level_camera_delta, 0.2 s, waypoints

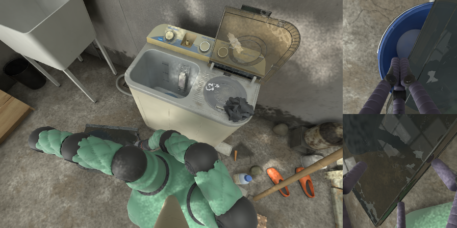R -284 1132 243, -68 73 4, 42 35 84, 102. L -687 1124 264, -9 95 29, 69 -15 71, 2. Camera 1457, 0 91 42, 100 0 0

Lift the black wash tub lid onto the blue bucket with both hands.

R480541505502499505500 L501546500500501499499
